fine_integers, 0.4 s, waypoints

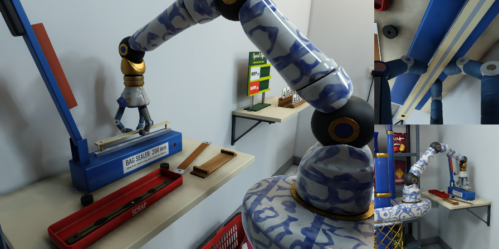R 588 95 948, 0 2 -100, 100 -2 0, 25, tips 0 -23 133, 17 9 132, -16 9 132. Base. Camera -2 558 1194, 61 -74 -29, -77 -64 -1
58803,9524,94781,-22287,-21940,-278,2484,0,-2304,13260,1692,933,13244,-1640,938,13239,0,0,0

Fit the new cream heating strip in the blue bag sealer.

58828,9435,94108,-22283,-21939,-271,985,0,-1976,13076,1630,694,13176,-1607,720,13181,0,-6,0
